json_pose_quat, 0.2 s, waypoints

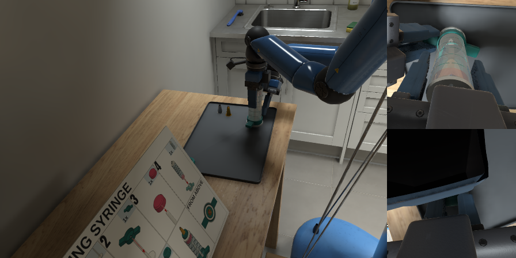R 427 -145 31, 12 57 -81, 98 -21 0, 21. L 436 -102 104, 0 0 -100, 10 100 0, 60. Base. Camera 238 876 696, 34 -74 -58, -93 -36 -9
{"right": {"position": [0.427, -0.145, 0.031], "rotation": [0.194, -0.739, -0.600, -0.238], "gripper": 0.021}, "left": {"position": [0.436, -0.102, 0.104], "rotation": [0.000, 0.049, 0.999, 0.001], "gripper": 0.060}, "base": [0.000, 0.000, 0.000]}

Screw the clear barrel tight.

{"right": {"position": [0.426, -0.146, 0.030], "rotation": [0.193, -0.737, -0.603, -0.237], "gripper": 0.000}, "left": {"position": [0.436, -0.102, 0.108], "rotation": [0.002, 0.048, 0.999, 0.000]}, "base": [-0.001, 0.000, 0.000]}
